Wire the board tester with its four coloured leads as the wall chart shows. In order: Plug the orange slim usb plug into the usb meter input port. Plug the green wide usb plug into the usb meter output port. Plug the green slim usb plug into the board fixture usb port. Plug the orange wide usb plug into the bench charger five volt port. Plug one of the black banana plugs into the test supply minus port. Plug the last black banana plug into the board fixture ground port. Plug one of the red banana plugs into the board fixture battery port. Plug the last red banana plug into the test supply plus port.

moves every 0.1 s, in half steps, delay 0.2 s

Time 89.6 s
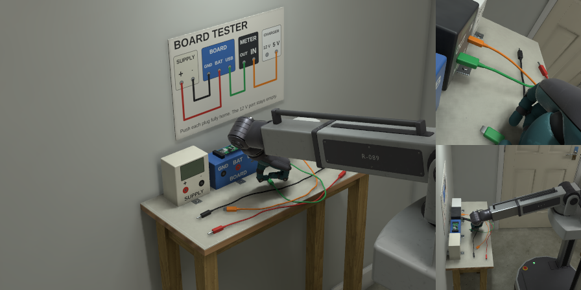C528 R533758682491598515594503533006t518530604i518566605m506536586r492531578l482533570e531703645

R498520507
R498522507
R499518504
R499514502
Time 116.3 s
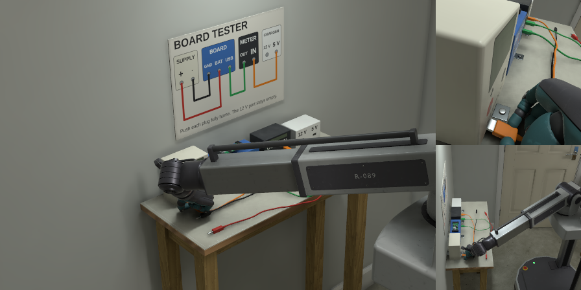C528 R475762654471590533584506554000t517534604i519560604m506533575r492530568l483531560e491710610

R534450489508500506500t502510494i501492496m500500496r499500496l500500498
R549448499508500506500t502508495i500494497
R567460527i499493497
R579474555
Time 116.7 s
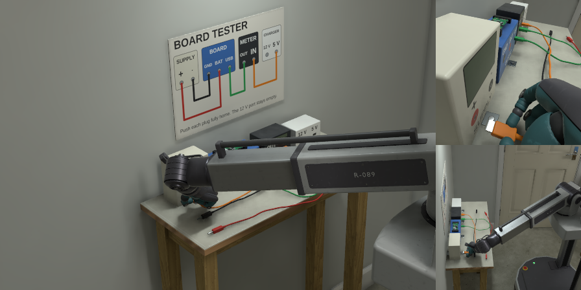C528 R480753652468587537583507555000t517534605i521560604m507532570r492529564l483531557e500702606

R585482570i501492496r500500499
R587484570
R589484569t501509495i502490495
R589486569t500508495i501491495
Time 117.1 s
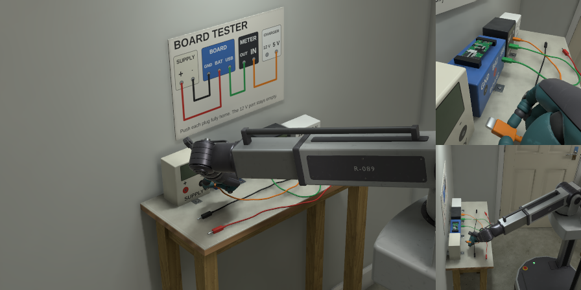C528 R497747663466586538583508555000t518535604i519561605m507533570r492529564l482531557e516698616

R588488572
R588490572502502499500t501510494i502490494
R587492570t501512493i503488493
R587496570t501513492i502487492
